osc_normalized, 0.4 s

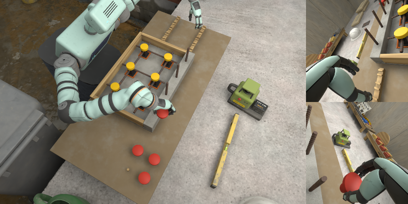R 690 -223 388, -1 0 -100, 85 53 -1, 43, tips 13 10 105, 18 66 105, 3 66 106. L 587 346 363, 0 0 -100, -82 57 0, 54, tips 13 -6 104, 17 -73 105, 4 -73 105. Base. Camera 843 -592 1217, -22 41 -88, 88 48 0

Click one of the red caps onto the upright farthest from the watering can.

[0.011, 0.588, 0.109, -0.005, -0.008, 0.170, 0.30, 0.000, 0.000, 0.000, 0.000, 0.000, 0.000, 0.000, 0.000, 0.000, 0.000, 0.002, -0.001, 0.000, 0.000, 0.000, -0.35, 0.000, 0.000, 0.000, 0.000, 0.000, 0.000, 0.000, 0.000, 0.000, 0.000, 0.000, 0.000]
